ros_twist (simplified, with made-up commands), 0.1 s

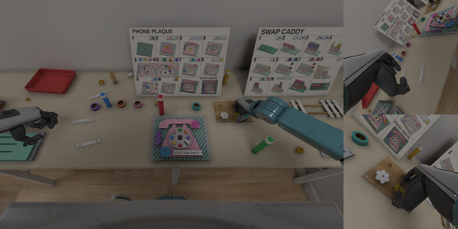R 502 -298 794, 0 0 -100, 100 1 0, 10, tips 18 29 107, 18 64 108, 6 43 67. L 338 387 953, 0 0 -100, -87 50 -1, 13, tips 17 -27 106, 18 -67 108, 6 -44 74. Base. Head 0 57. Camera 125 0 1387, 54 0 -84, 0 -100 0

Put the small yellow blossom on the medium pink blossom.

right_twist: {linear: {x: -0.009, y: 0.037, z: 0.112}, angular: {x: 0.00, y: 0.00, z: 0.00}}
right_gripper: {position: 0.000}
right_thumb: {thumb_x: 0.000, thumb_y: 0.000, thumb_z: 0.000}
right_index: {index_x: 0.000, index_y: 0.000, index_z: 0.000}
right_middle: {middle_x: 0.000, middle_y: 0.000, middle_z: 0.000}
left_twist: {linear: {x: 0.000, y: 0.000, z: 0.000}, angular: {x: 0.00, y: 0.00, z: 0.00}}
left_gripper: {position: 0.013}
left_thumb: {thumb_x: 0.000, thumb_y: 0.000, thumb_z: 0.000}
left_index: {index_x: 0.000, index_y: 0.000, index_z: 0.000}
left_middle: {middle_x: 0.000, middle_y: 0.000, middle_z: 0.000}
cmd_vel: {linear: {x: 0.000, y: 0.000}, angular: {z: 0.00}}
head: {pan: 0.00, tilt: 0.00}
